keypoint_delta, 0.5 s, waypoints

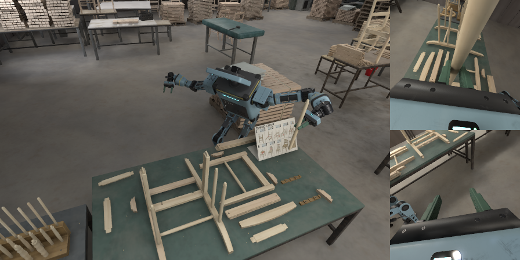R -283 1097 2106, -13 49 -86, -99 0 16, 68. L 662 805 1096, -82 48 -31, -35 1 94, 20. Base. Camera 1917, 1 61 79, 100 -1 0

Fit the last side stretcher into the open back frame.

R500500500 L500500500507499481493499518 B555467500
